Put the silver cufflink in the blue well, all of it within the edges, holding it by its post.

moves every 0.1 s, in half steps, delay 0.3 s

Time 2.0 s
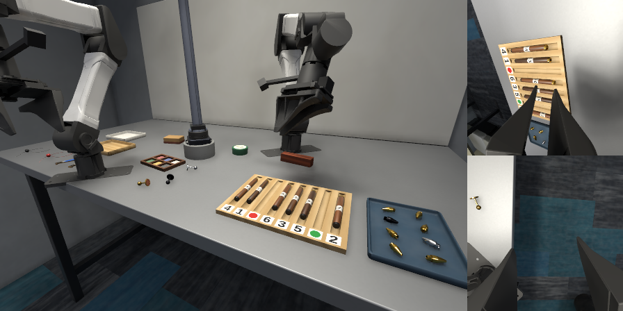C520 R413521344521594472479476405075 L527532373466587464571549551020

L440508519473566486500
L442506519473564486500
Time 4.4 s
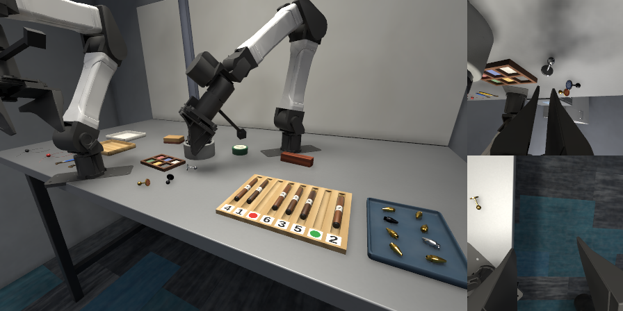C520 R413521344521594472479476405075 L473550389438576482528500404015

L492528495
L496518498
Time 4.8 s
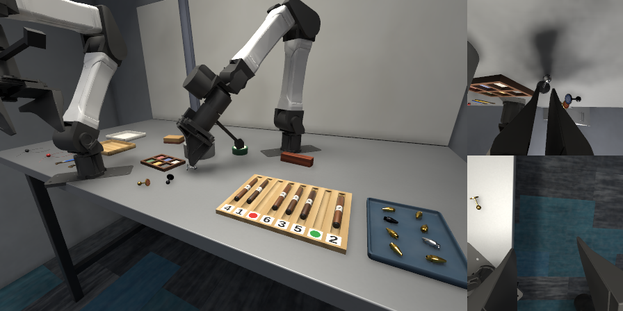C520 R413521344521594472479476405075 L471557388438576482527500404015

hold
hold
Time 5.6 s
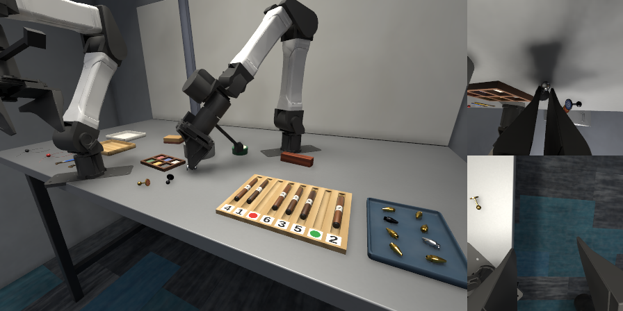C520 R413521344521594472479476405075 L471559388438576483527500404008

hold
hold
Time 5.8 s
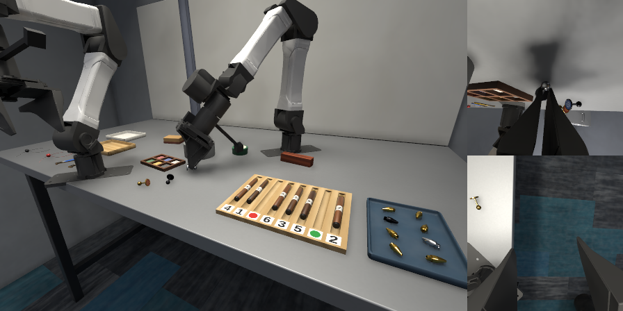C520 R413521344521594472479476405075 L471559388438576483527500404002

L500490500
L496476504500504500500
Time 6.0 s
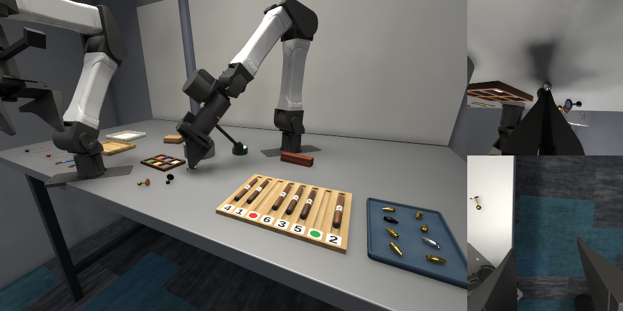C520 R413521344521594472479476405075 L470559388438576483527500404002

L481462514496520498500
L466454527493540493500
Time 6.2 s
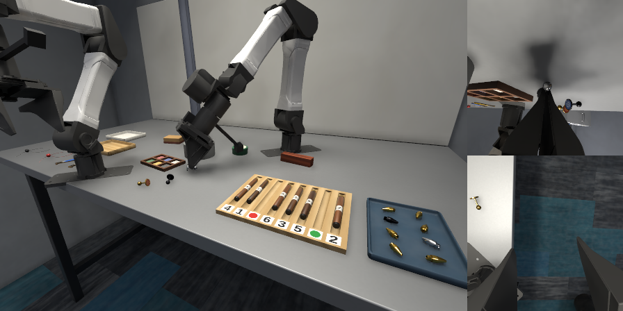C520 R413521344521594472479476405075 L470559388438576483527500404002

L457462536489554491500
L457476538489560491500
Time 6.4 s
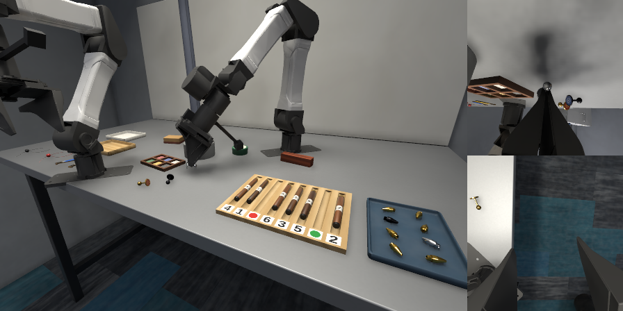C520 R413521344521594472479476405075 L470556389437576484525500403002

L456488540489560491500
L454494540489562491500
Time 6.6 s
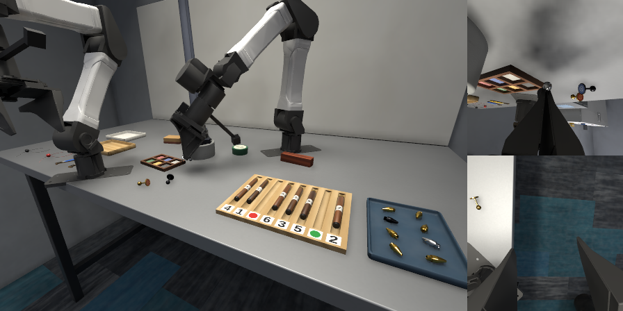C520 R413521344521594472479476405075 L466552391437577491510496401002

L452502542487562491500
L452508542489560491500
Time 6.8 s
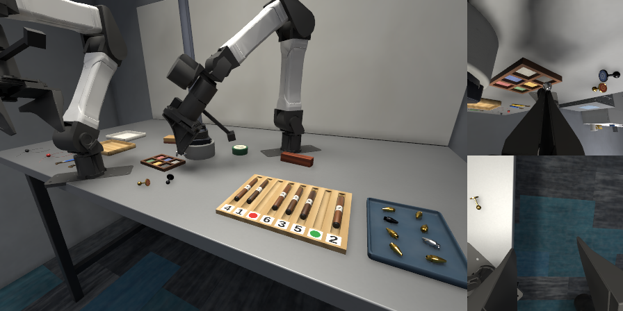C520 R413521344521594472479476405075 L462550395439579500491492401002

L457514538491550491500
L461518533493540493500
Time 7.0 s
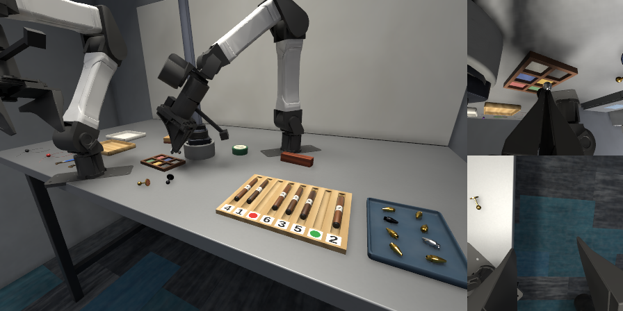C520 R413521344521594472479476405075 L459549398441581506476490404002

L476518520496524496500
L487514511
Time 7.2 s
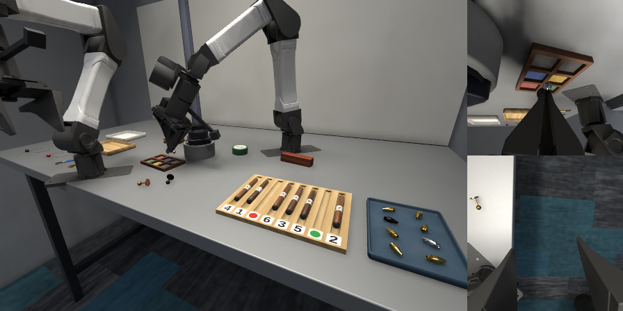C520 R413521344521594472479476405075 L454550401446583514457487411002

hold
hold
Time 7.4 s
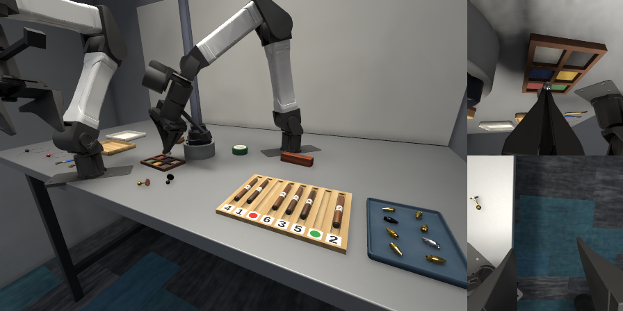C520 R413521344521594472479476405075 L451551405450584519445486418002

hold
L500504502
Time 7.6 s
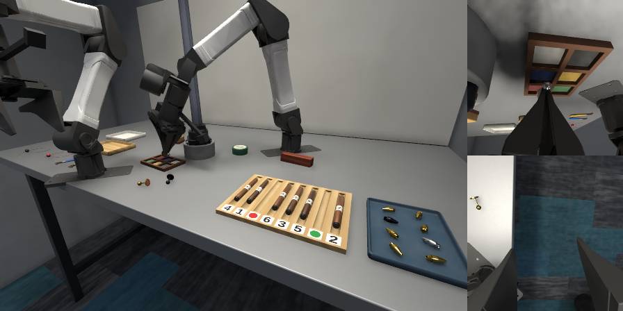C520 R413521344521594472479476405075 L449553406452585521441486421002

L502508502502502502500
L502510502
L500510504
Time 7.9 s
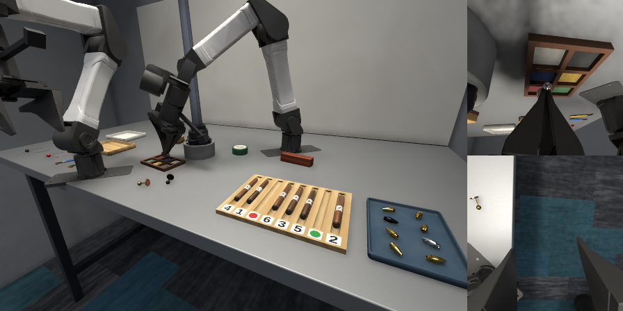C520 R413521344521594472479476405075 L449553406452585521441486421002

L498506502502500502500
L498506502503500506500
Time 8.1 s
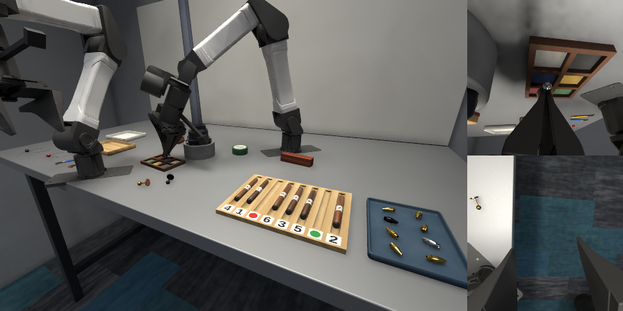C520 R413521344521594472479476405075 L450554406452585521441486421002

L498504502507500511500
L498504500511500515500
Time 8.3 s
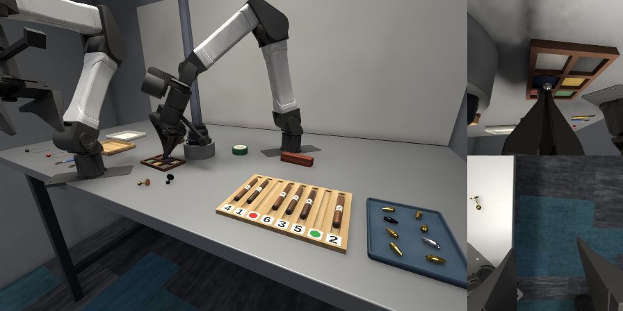C520 R413521344521594472479476405075 L450555406451585522440486421002

L498504500513500517500
L500504500513500517500
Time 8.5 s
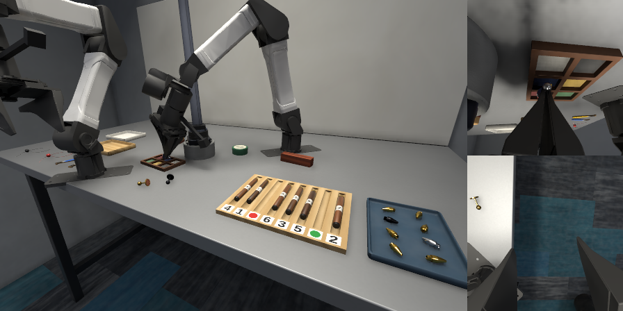C520 R413521344521594472479476405075 L450556407450583523441486421002

L500502500509500513500
hold
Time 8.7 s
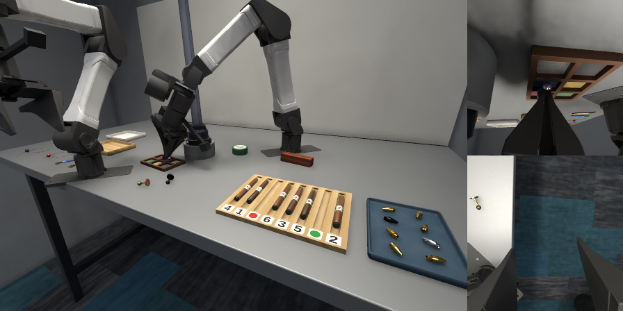C520 R413521344521594472479476405075 L449556406447581525441486420002

hold
L500498500
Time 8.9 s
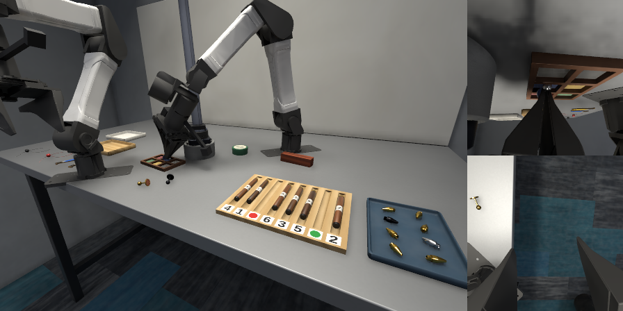C520 R413521344521594472479476405075 L449557406443577529442486420002

L500498500500500500509
L502500500
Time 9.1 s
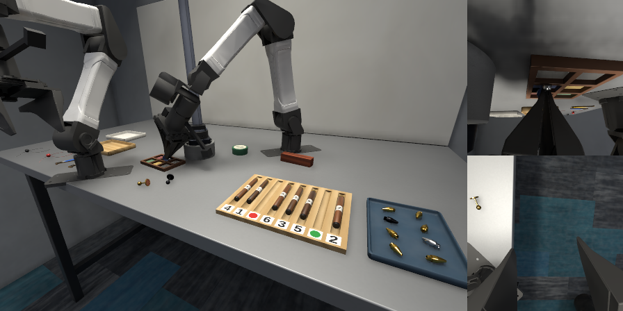C520 R413521344521594472479476405075 L449557406441575530442486420002

hold
L500500498
L500498498
